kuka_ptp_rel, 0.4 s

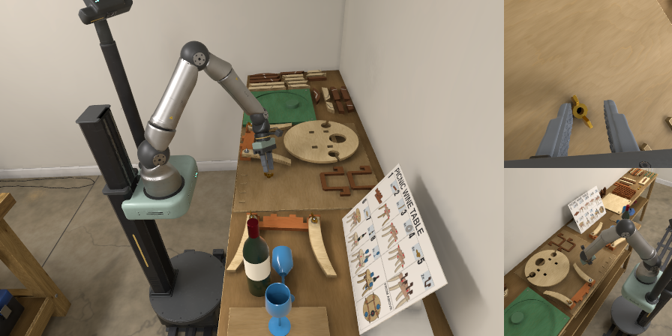R joints -38 32 -10 118 -34 43 -93, 458 120 56, 14 -46 -88, -51 -79 33, 32. Torso joints 540. Base. Camera 501 -976 929, -8 78 -62, 100 4 -8

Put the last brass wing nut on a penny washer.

PTP_REL {A1 25.57, A2 -3.46, A3 19.10, A4 2.12, A5 11.16, A6 -7.67, A7 -47.05}
